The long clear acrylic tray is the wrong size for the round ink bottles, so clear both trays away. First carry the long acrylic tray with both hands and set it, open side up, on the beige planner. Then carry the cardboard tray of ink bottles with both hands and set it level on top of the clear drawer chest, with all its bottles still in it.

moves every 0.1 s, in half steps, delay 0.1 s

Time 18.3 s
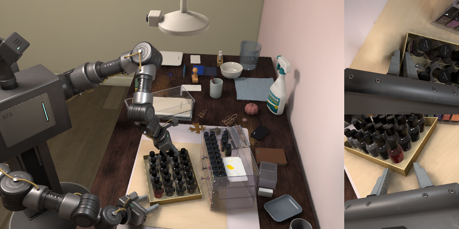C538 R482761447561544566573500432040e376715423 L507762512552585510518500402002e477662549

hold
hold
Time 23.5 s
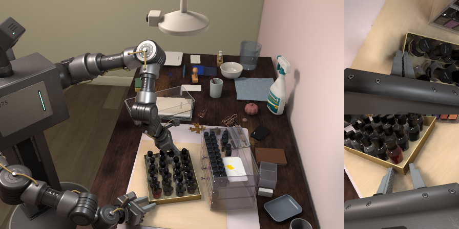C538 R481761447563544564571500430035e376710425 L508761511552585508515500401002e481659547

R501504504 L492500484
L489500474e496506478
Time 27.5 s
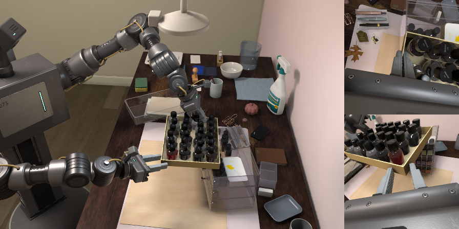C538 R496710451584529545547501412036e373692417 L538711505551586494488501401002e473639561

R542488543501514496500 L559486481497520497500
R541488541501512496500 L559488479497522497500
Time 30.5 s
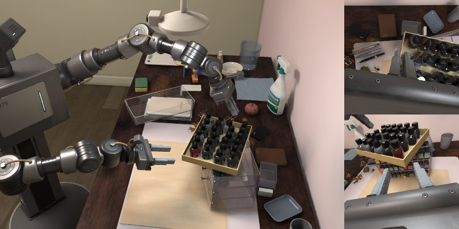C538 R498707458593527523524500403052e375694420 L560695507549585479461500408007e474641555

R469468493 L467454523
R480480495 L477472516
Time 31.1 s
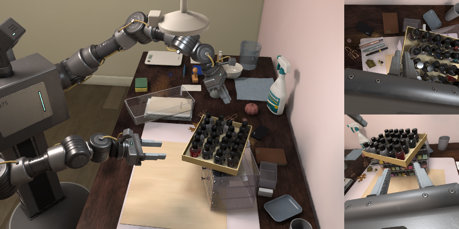C538 R494703457593528523524500403052e372692415 L556690510549585480462500408007e472636561

hold
L500498500500500500540
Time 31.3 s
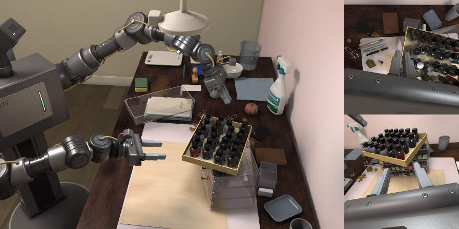C538 R494703457593528523524500403052e372692415 L557690510549585480462500408007e472636561

L500498500500500500540
L500500500500502500540
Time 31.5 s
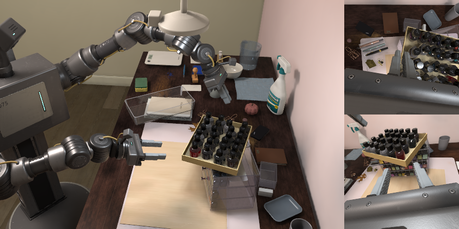C538 R494703457593528523524500403052e372692415 L557690510549585480462500408027e472636561

L500500500500502500532
hold
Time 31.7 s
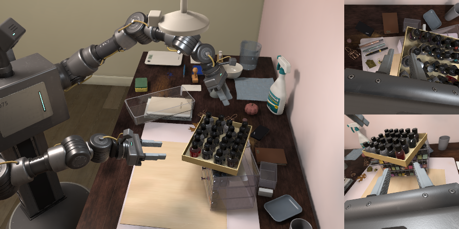C538 R494703457593528523524500403052e372692415 L557690510549585480461500408049e472636561

hold
hold
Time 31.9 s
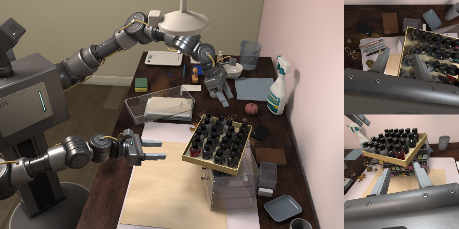C538 R494703457593528523524500403052e372692415 L557690510549585480461500408052e472636561

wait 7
L498500500
hold
hold
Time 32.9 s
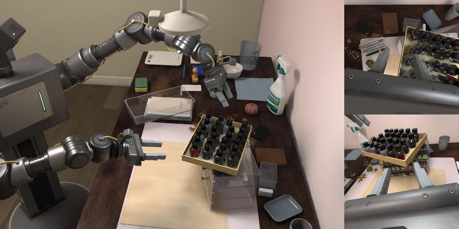C538 R494703457593528523524500403052e372692415 L557690510549585480461500408052e472636561

hold
hold
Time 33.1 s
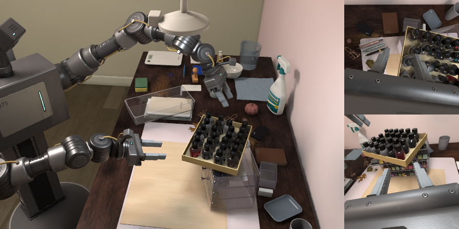C538 R494703457593528523524500403052e372692415 L556690510549585480461500408052e472636561

hold
hold
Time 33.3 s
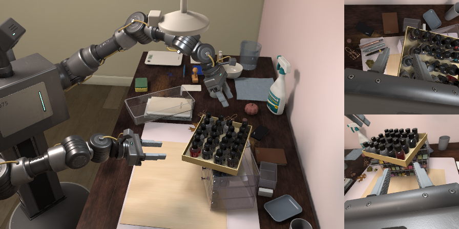C538 R494703457593528523524500403052e372692415 L557690510549585480461500408052e472636561

done
